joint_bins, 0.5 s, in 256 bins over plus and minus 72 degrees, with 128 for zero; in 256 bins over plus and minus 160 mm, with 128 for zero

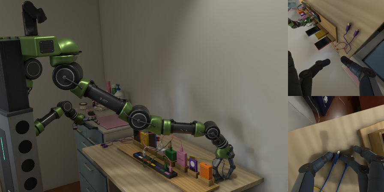R joints 43 49 33 2 -47 156, 578 -721 19, -17 -14 -98, -90 42 10, 33, tips 0 -17 146, 12 51 146, -12 16 146. L joints 7 -25 136 12 -74 -80, 438 135 127, 58 -70 -41, 25 63 -73, 66, tips 0 20 145, 12 -104 128, -12 -21 146. Torso joints 558. Base. Camera -608 -1476 748, 66 72 -23, 73 -68 -5

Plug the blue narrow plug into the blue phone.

128 128 128 128 128 128 14 128 141 126 128 128 128 128 113 124 128 128 128 128 128 128 133 128 128 128 128 128 128 128 128 128 128 128 128 128
